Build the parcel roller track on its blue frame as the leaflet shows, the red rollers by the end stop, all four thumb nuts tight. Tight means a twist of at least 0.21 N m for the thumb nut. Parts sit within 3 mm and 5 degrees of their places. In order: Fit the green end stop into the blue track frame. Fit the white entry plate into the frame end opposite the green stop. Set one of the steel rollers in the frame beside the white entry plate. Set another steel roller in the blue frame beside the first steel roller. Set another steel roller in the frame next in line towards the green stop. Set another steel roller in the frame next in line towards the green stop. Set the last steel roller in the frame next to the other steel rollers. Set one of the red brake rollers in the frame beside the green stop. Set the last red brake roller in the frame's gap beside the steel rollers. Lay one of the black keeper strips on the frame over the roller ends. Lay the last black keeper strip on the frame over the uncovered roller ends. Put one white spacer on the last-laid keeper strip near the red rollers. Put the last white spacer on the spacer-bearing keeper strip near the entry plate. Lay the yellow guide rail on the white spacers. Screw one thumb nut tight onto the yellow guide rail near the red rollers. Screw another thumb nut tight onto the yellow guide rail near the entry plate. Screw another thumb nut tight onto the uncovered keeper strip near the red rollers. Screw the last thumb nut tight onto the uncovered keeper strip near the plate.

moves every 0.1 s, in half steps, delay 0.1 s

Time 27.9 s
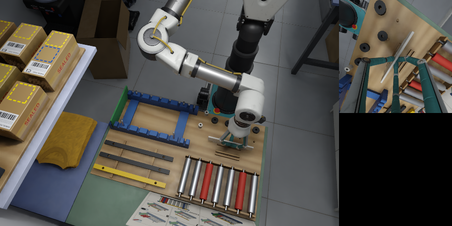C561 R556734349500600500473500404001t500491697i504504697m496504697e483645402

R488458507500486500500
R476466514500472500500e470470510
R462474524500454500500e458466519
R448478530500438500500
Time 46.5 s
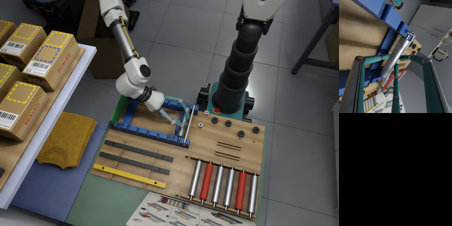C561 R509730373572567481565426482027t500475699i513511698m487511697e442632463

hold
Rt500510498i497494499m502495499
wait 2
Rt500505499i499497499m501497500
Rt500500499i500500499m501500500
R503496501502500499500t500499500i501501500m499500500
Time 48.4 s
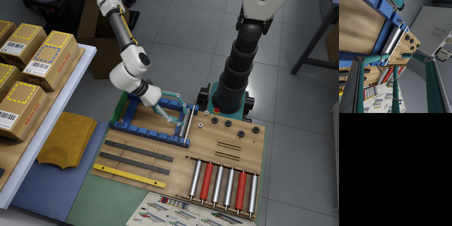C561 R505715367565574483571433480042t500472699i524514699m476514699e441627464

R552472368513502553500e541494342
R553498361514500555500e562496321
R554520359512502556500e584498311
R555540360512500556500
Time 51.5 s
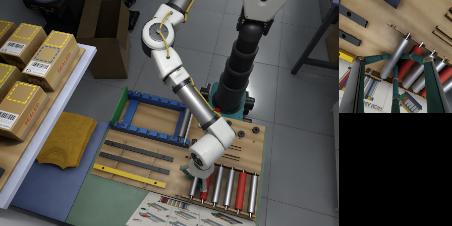C561 R521740315500600500596500473035t500475700i519512699m481512699e487635395

R503488501t500509498i492494498m509493498
R503472501i494494498
R501454502
R500438506
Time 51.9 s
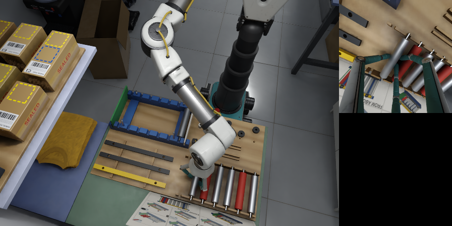C561 R521738315500600500596500473027t500475699i514511698m487511698e487635395

R496430521
R489428541t500508498i498496499m502495498
R477430570m501495499
R468434600t500507498i499497499m501496499e407458569
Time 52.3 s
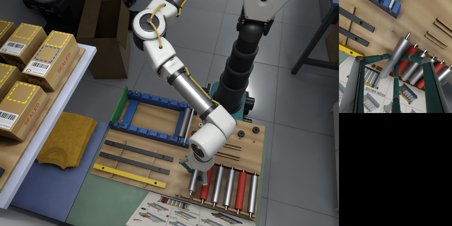C561 R519727319500600500596500473027t500475699i514511698m487511698e481630398

R460434623t500508498i498496499m502495499e399456585
R457434637t500509498i497495499m504495498e397456601
R455436642i496495498m504494498e405462606
R456442644e413470614
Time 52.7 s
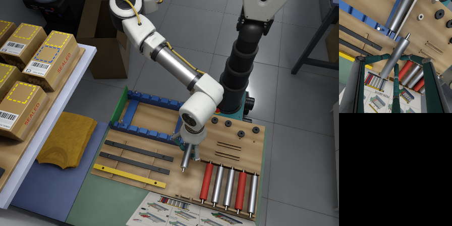C561 R512717338500600499596500473027t500475699i514511698m487511698e464622411

R455454642e423472616
R456468639e432482619
R461482626
R469494608
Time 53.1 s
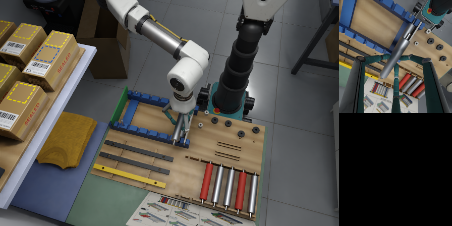C561 R504710362500600499596500473027t500475699i513511697m487511698e450617430

R477510581
R486532551
R494554526
R498572512t500509498m504494498
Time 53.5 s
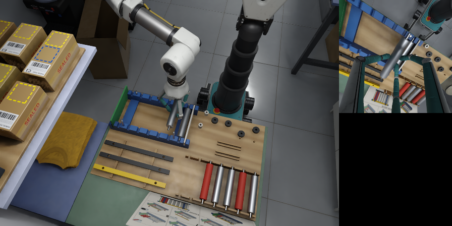C561 R500712374500600499596500473027t500475699i513511697m487511698e444618444

R502574504
R503564503
R503546503
R503524501
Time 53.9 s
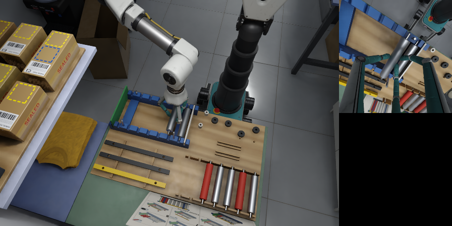C561 R500724375500600500596500473027t500475699i513511697m487511698e445623443

hold
hold
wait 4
R503500503498500501500
R505506502496500502500e498500505
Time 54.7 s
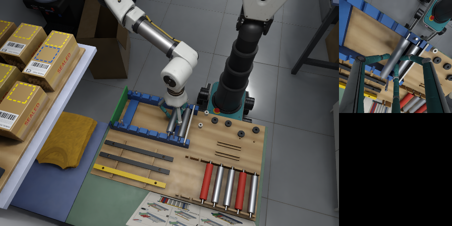C561 R500727375500600500596500473027t500475699i513511697m487511698e446625443

R505508502494500502500e498500505
R505506502
R503508501
R503512501
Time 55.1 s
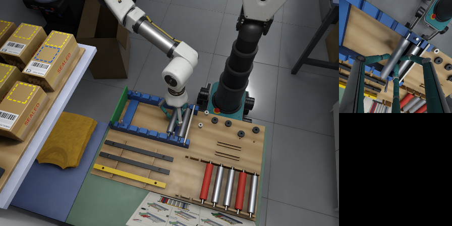C561 R500728375499600498596500473027t500475699i513511697m487511698e445625443

R503518501
R503518501
R503516501
R502512504
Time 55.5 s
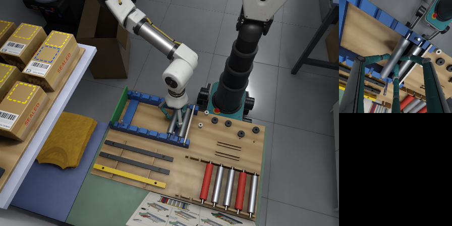C561 R500731375499600497596500473027t500475699i513511697m487511698e446626443

hold
hold
hold
hold
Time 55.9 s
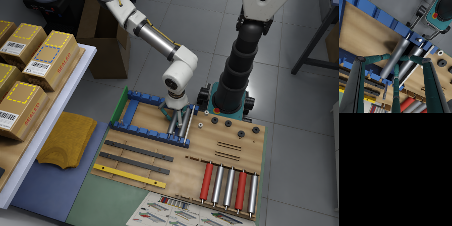C561 R500733375499600497596500473027t500475699i513511697m487511698e446627443

R503498501t500508498i498495499m502495499
Rt500503499i503498500m497498500
R503496501500502500500t500499500i509502502m491502501
R503494501t500497500i511503502m489503501
R503480501i510503502m490502502
R503468501t500498500i505501501m494501501
R502456499i501500500m499500500
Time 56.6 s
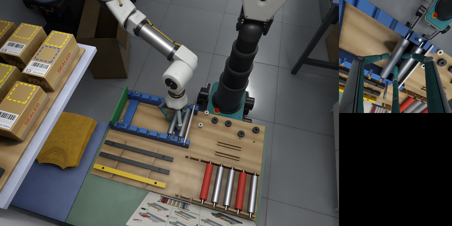C561 R500732375499600497596500472042t500473699i524514699m477514699e446627443

R506452498
R515458483m501500500
R526470463
R543480437
